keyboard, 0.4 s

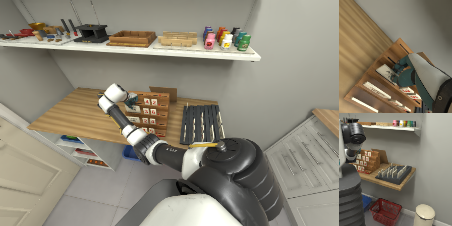R -250 513 557, 9 100 4, 4 -4 100, 1, tips 15 38 125, 23 55 125, 6 54 125, -10 43 56, -22 42 51. Base. Head -45 46. Camera 686, 0 72 70, 100 0 0

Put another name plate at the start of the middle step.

> d1 f10 x1 thumb -2 0 1
